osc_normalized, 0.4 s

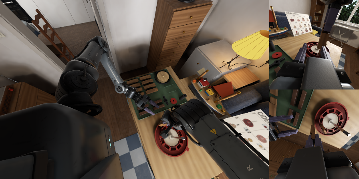R 373 58 271, 0 0 -100, 63 -78 0, 11. L 357 153 212, 58 -81 -11, -81 -58 0, 50. Base. Camera 180 59 824, 14 42 -90, 95 -32 0

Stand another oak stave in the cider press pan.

[-0.151, -0.253, -0.153, 0.002, -0.005, 0.545, 1.00, 0.060, 0.192, -0.064, 0.227, 0.189, 0.208, -0.06, 0.000, 0.000, 0.000]
